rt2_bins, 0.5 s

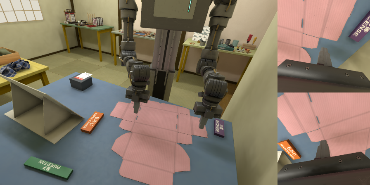R 474 -124 112, 9 -3 -100, 18 98 -1, 0. L 489 208 90, 11 0 -99, 4 100 0, 0. Base. Camera 1018 -50 586, -83 -10 -55, -16 99 6

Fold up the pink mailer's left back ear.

0 133 134 89 131 134 139 255 141 123 102 128 139 119 255 128 128 128
